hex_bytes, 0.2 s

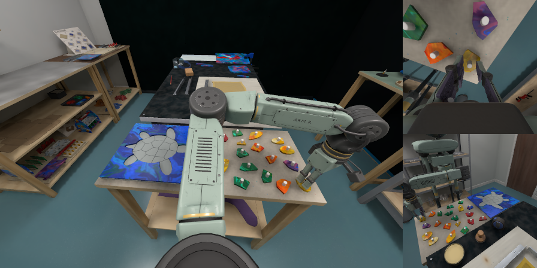R 373 457 271, 0 100 0, 94 0 35, 27. Base. Camera 495, 0 67 74, 100 0 0

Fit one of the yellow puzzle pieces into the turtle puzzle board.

80280184E800800800EFD800800800
